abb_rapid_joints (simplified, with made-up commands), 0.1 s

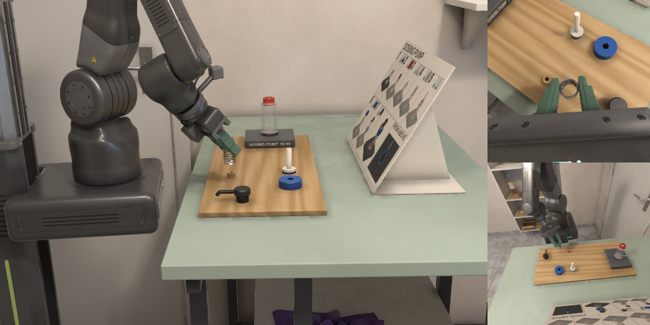R joints 34 21 131 79 38 44, 324 -32 101, 55 35 -75, 54 -84 0, 27. Torso joints 492. Camera 279 -1280 475, 6 95 -31, 100 -7 -3
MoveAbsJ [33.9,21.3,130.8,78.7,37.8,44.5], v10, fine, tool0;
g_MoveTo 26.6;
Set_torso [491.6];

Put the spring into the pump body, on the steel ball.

MoveAbsJ [21.9,9.9,128.8,66.6,37.6,67.2], v500, fine, tool0;
g_MoveTo 20.6;
